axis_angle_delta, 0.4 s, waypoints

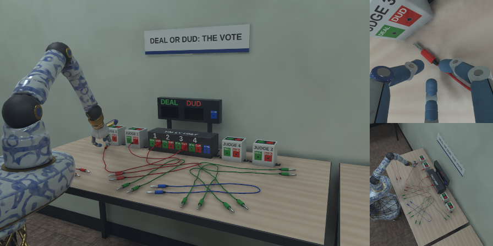R 653 206 45, 55 30 -78, -68 -39 -63, 26, tips 0 -20 147, 18 10 146, -18 11 146. Base. Camera -569 -875 489, 88 43 -21, 44 -90 -2

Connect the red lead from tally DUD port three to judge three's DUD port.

position: 3.1 1.8 -3.2; rotation: 0.75 -0.11 0.66 0.7; gripper: 2.7; thumb: 0.0 0.1 0.0; index: -0.1 0.0 0.0; middle: 0.0 0.0 0.0
base: 0.0 0.0 0.0
